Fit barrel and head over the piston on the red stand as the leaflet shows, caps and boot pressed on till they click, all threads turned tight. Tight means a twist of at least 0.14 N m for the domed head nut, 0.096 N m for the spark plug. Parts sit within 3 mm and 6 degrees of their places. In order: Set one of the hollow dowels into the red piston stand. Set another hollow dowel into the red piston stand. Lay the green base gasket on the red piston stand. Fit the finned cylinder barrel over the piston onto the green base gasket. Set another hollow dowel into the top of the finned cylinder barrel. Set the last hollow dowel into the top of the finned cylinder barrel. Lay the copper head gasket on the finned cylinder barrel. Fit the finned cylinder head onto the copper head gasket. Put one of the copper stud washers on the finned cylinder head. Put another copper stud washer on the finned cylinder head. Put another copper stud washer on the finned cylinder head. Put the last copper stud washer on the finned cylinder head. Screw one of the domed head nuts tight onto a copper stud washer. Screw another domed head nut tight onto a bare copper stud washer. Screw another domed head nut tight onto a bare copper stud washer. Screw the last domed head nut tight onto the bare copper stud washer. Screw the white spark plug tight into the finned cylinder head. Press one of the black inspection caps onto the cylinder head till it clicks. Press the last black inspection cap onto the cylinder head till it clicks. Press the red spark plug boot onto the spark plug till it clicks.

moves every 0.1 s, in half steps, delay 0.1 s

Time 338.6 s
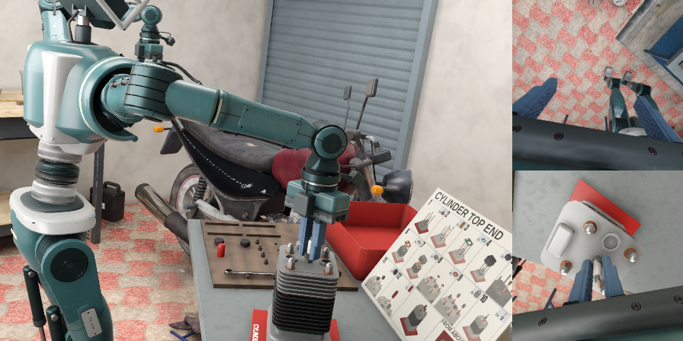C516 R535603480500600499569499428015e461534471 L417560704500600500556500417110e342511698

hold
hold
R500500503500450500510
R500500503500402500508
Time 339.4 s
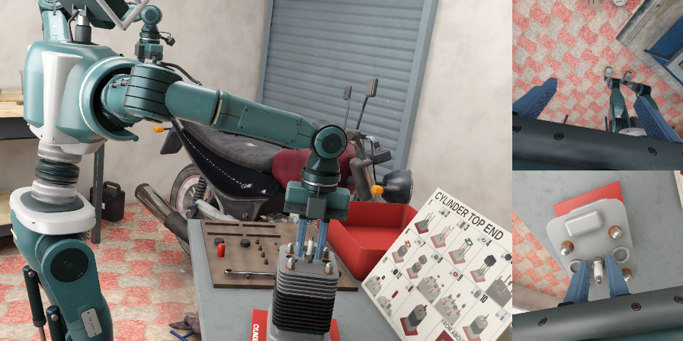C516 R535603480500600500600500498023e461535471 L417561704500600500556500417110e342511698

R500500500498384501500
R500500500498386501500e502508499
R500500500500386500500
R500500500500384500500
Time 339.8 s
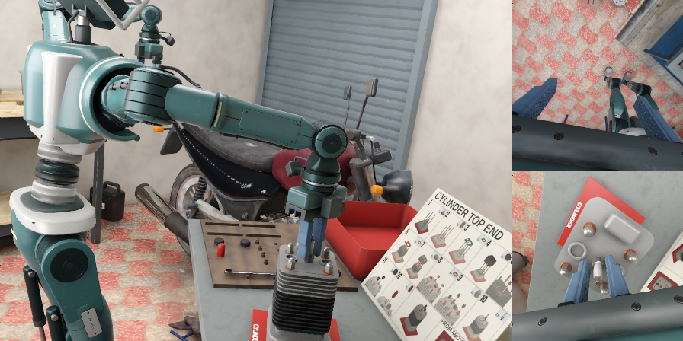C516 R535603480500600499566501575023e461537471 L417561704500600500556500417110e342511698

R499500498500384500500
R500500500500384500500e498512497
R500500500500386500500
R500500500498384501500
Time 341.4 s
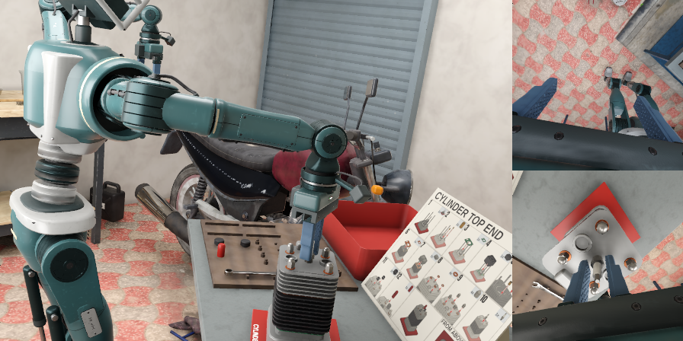C516 R535603480500600500468500405023e460540470 L417560704500600500556500417110e342511698

R500500500
hold
R500500500500502500487
R500500500500504500500
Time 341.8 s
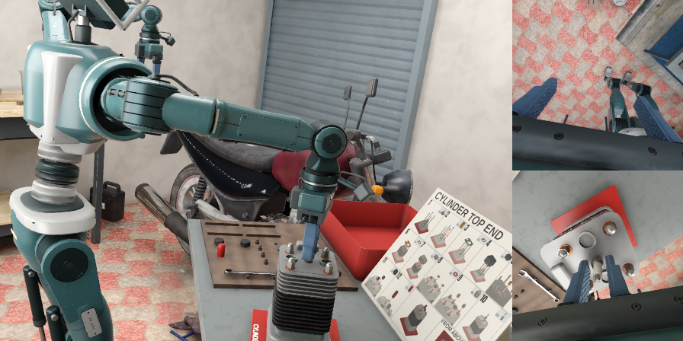C516 R535603480500600500472500404020e460540470 L417561704500600500556500417110e342511698

R500500500500514500500
R500500500500554500500
R500500500500594500500e503502500
R500500500500610500495
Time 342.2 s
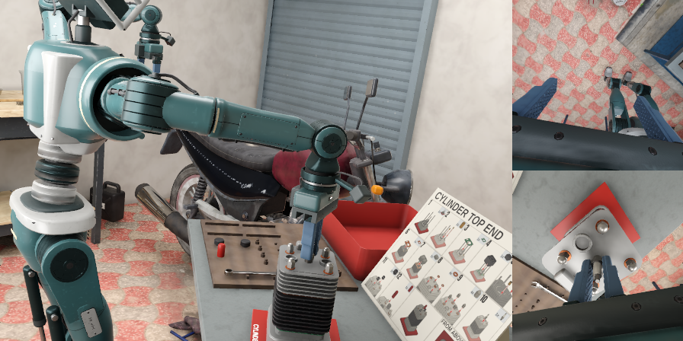C516 R535603480500600499437500422015e460540470 L417561704499600500556500417110e342511698

R500500500500614500500
R500500500500616500500
R499500498502614499500e500498500
R499500498502614499500
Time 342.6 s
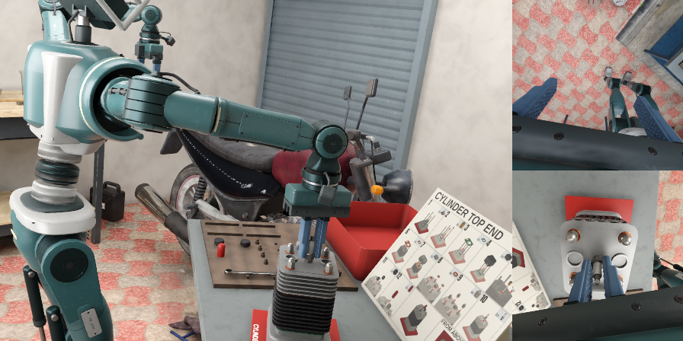C516 R535603480500600499401500486015e461539470 L417561704499600500556500417110e342511698

R499500498500616500500
R497500500500614500500e500498500
R497500500500616500500
R497500500500614500500
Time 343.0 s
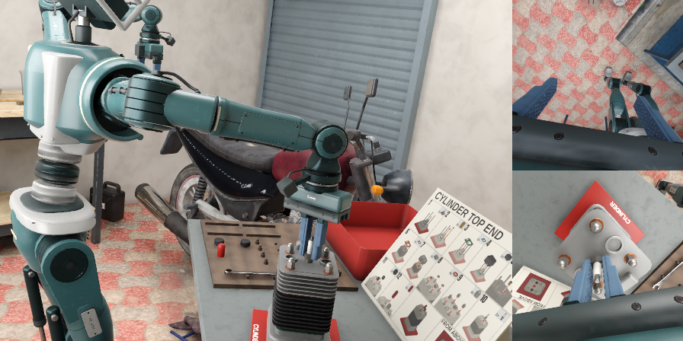C516 R535603480500600500433500574015e461538470 L417560704499600500556500417110e342511698

R497500500500614500500
R496500501501614502500e500500500
R496500501501614502500
R496500501500616500500
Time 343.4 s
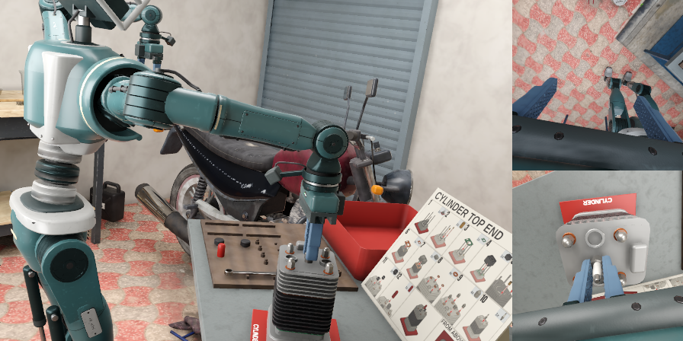C516 R535603480500600499513501599015e461537470 L417560704499600500556500417110e342511698

R496500501500616500500
R496500501503616500500e500498500
R497500502503614500500
R497500502501614502500
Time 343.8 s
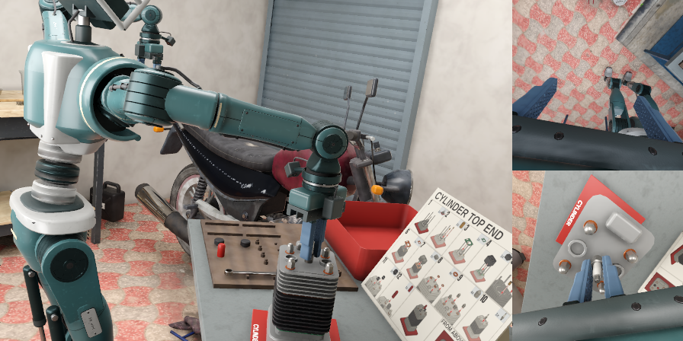C516 R535603480500600500584500554015e461536471 L417560704499600500556500417110e342511698

R497500502500614500500e500498500
R497500502500614500500
R498500504503616500500
R498500504502614499500
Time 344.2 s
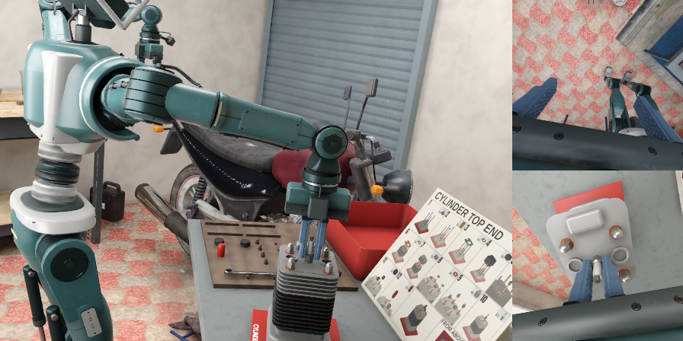C516 R535603480500600499598500482015e461536471 L417560704499600500556500417110e342511698

R498500504502606499500
R500500503503568500500e500502500
R500500503501524502500
hold
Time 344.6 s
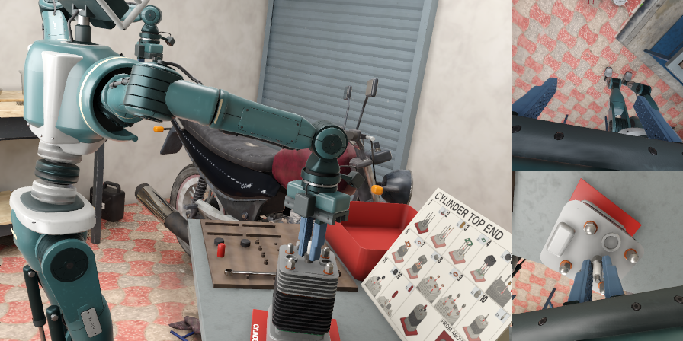C516 R535603480500600500569500428015e461534471 L417561704499600500556500417110e342511698

hold
R500500503500450500510
R500500503500402500508
R500500503500386500500
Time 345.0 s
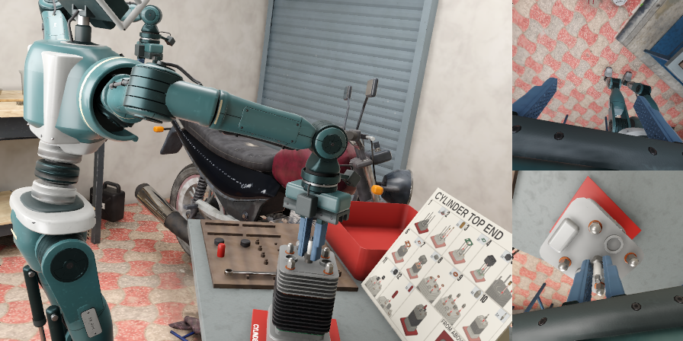C516 R535603480500600499585500447021e461535471 L417560704500600500556500417110e342511698

R500500500500386500500e498510497
R499500498500384500500
R500500500498384501500
R500500500498384501500
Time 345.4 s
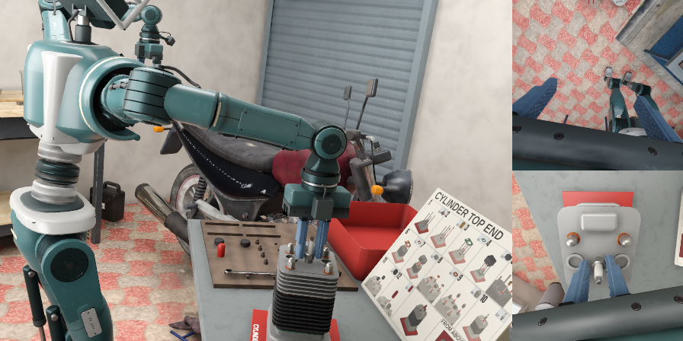C516 R535603480500600500591500541023e461536471 L417560704500600500556500417110e342511698

R500500500500384500500
R500500500500384500500e498512497
R500500500500386500500
R500500500500384500500
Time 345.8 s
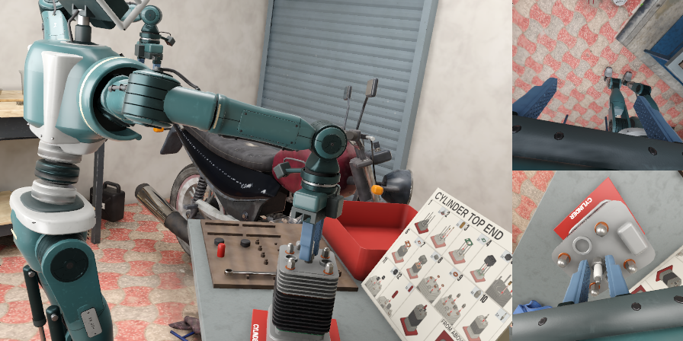C516 R535603480500600500528500596023e460538470 L417561704500600500556500417110e342511698

R500500500500384500500
R500500500498384501500
R500500500498386501500
R501500502500384500500e499508498
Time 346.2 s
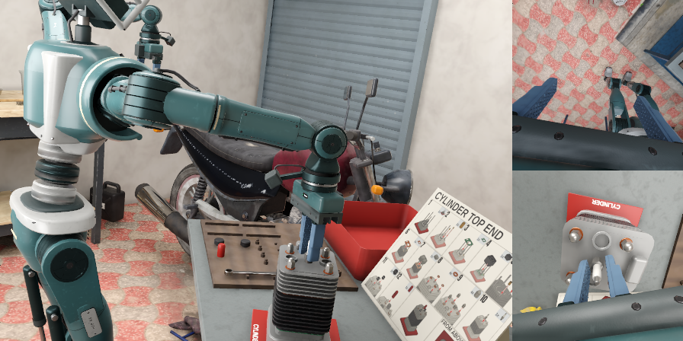C516 R535603480500600499444500583023e461538470 L417561704500600500556500417110e342511698

R500500500500384500500
R500500500500384500500
R500500500500386500500
R500500500500386500500
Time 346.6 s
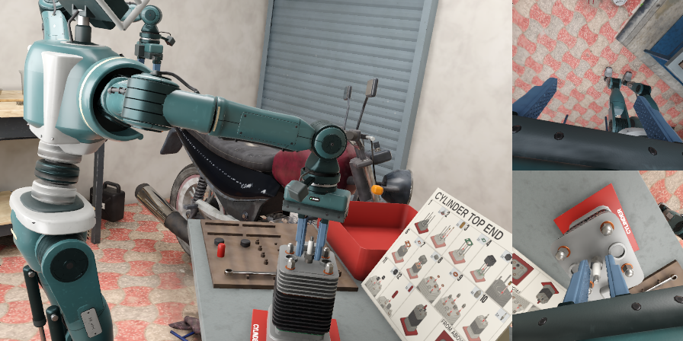C516 R535603480500600500401500511023e460539470 L417560704500600500556500417110e342511698

R500500500498384501500e502510499
R500500500498386501500
R500500500500386500500
R500500500500384500500
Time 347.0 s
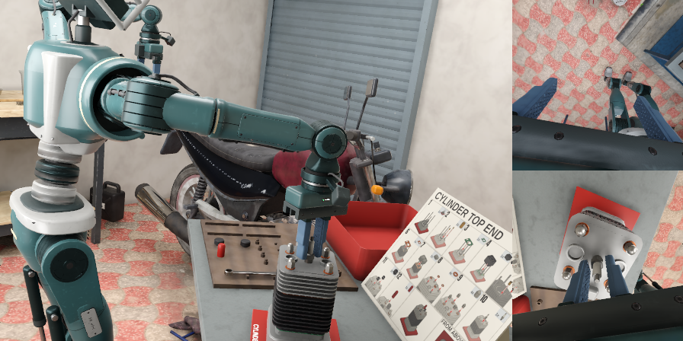C516 R535603480500600500428500431023e460540470 L417560704499600500556500417110e342511698

R500500500498392501500
R500500500498432501500
hold
hold
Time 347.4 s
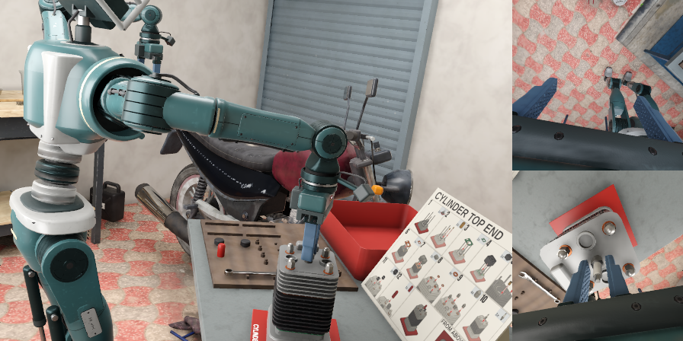C516 R535603480500600499472499404023e460540470 L417561704499600500556500417110e342511698

hold
R500500500500504500486
R500500500500516500500
R500500500502554499500e499506498
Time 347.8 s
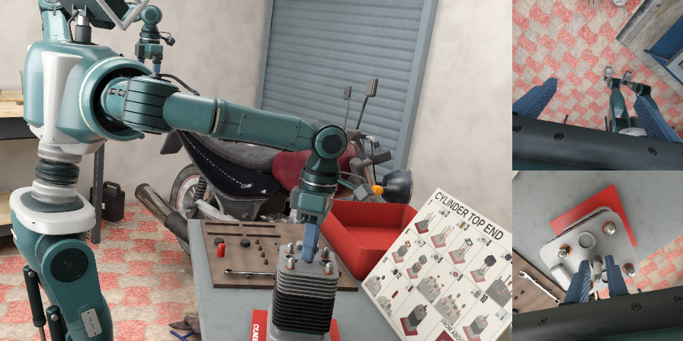C516 R535603480500600499467499406017e460539470 L417561704500600500556500417110e342511698

R500500500502592499500
R500500500500610500500
R500500500500614500500
R500500500500614500500e500500500
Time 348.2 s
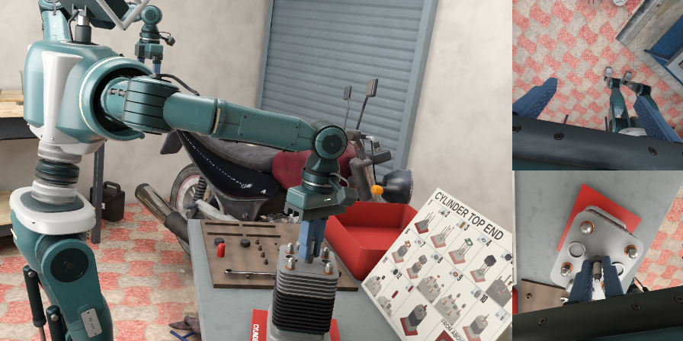C516 R535603480500600499411500455015e460539470 L417561704499600500556500417110e342511698

R499500498502616499500
R499500498502616499500
R499500498500616500500
R499500498500614500500e500500500
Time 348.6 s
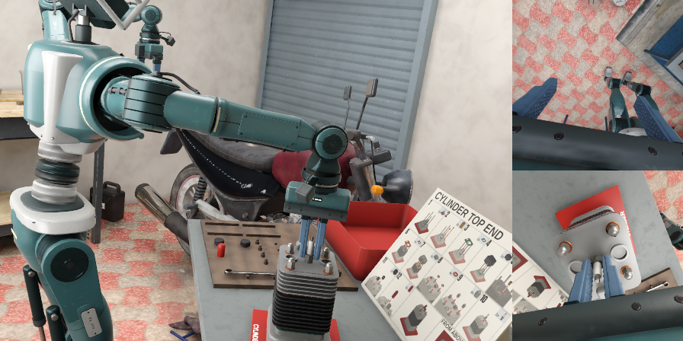C516 R535603480500600500408500539015e461538470 L417561704499600500556500417110e342511698

R497500500500614500500
R497500500500614500500
R496500498500614500500
R496500501501616502500
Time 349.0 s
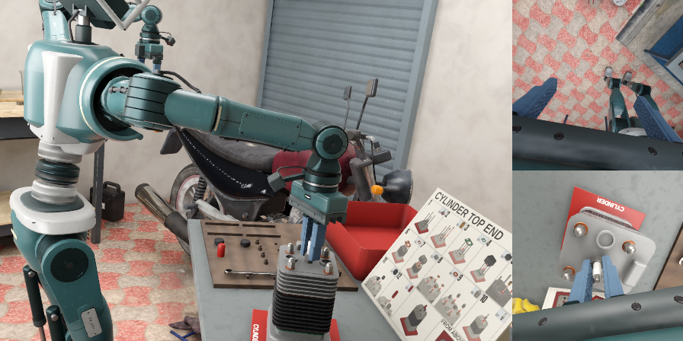C516 R535603480500600499471501596015e461538470 L417561704499600500556500417110e342511698

R496500501501614502500e500500500
R496500501500614500500
R496500501500614500500
R496500501503616500500
